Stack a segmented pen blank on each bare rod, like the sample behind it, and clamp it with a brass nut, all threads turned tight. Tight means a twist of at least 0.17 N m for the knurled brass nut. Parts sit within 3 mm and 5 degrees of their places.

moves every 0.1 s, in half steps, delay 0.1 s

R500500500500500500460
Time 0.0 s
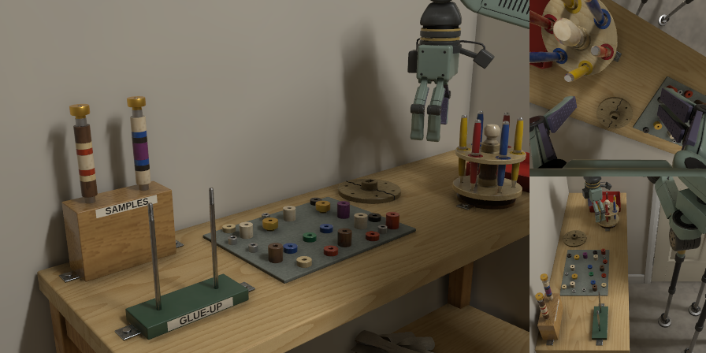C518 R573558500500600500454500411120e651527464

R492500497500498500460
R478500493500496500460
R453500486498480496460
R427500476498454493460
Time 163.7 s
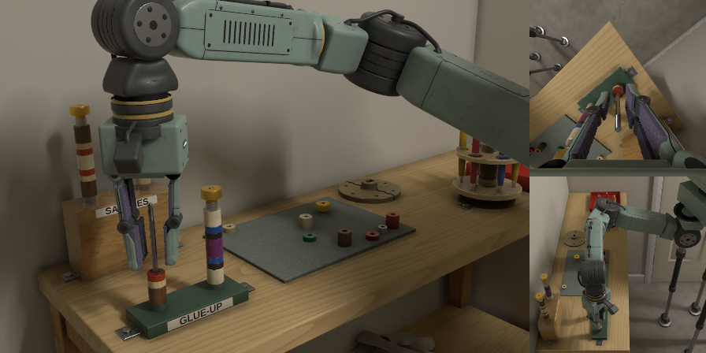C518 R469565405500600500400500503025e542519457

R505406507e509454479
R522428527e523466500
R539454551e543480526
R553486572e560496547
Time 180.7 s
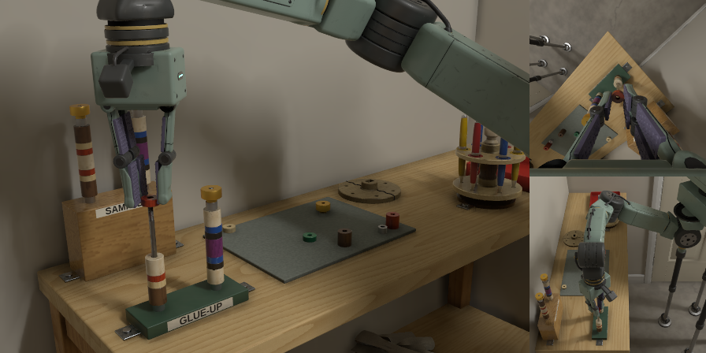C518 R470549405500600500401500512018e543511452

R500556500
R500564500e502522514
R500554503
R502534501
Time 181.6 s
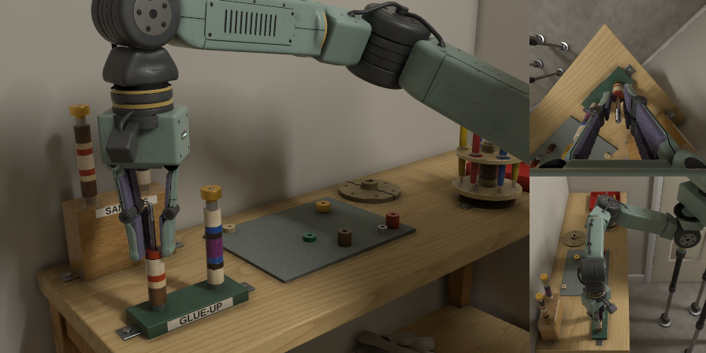C518 R470564405500600500401500512018e543517456

R500500500500500500507
hold
hold
R500498500
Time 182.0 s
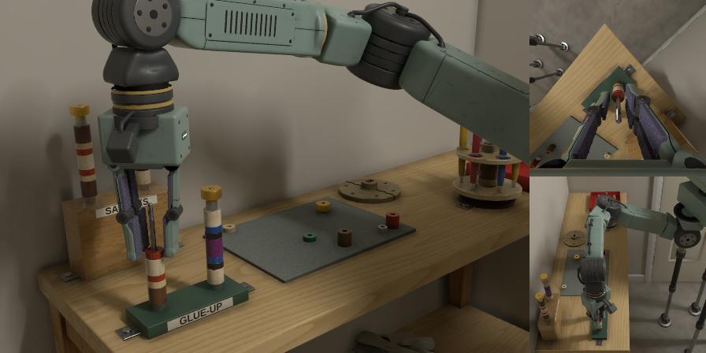C518 R470564405500600500401500512025e543517456

hold
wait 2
R499486502
R499466502
R500438500
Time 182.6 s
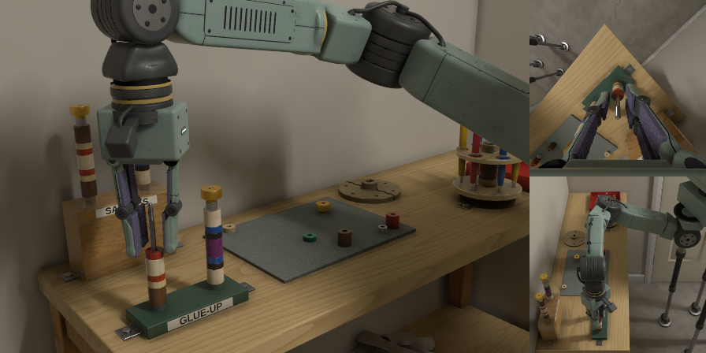C518 R469562406500600500401500512025e543517456

R502418501500502500500e503462480
R506418512e508460483
R511436529500502500500e517468495
R515476558501504498500
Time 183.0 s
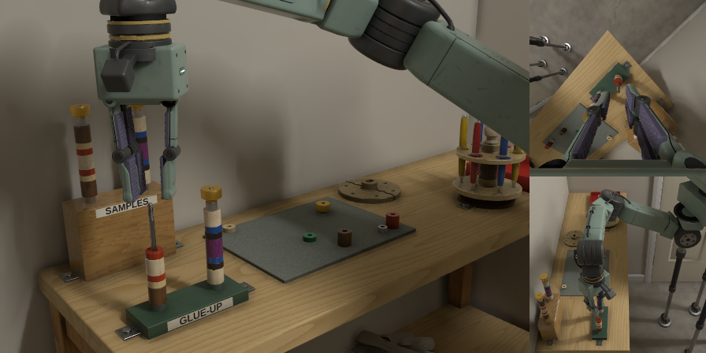C518 R470546407499600500401500513025e544510453

R522508581
R527532595500504500500
R527540598
R527544595500504500500e551526548
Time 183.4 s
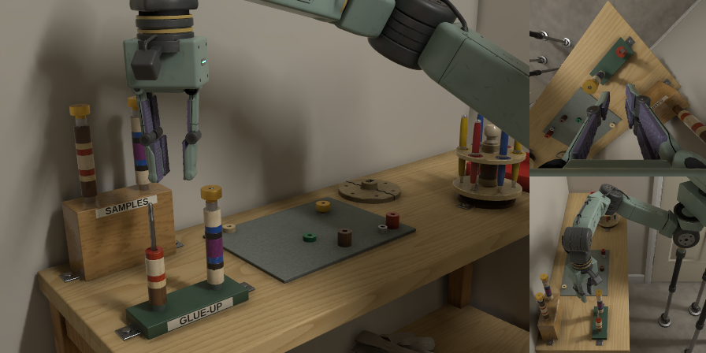C518 R475549427499600500401499516025e555513463

R528548596e552524544
R528548594500504500500e550526540
R528548594e548528536
R527550595501504498500e546530532
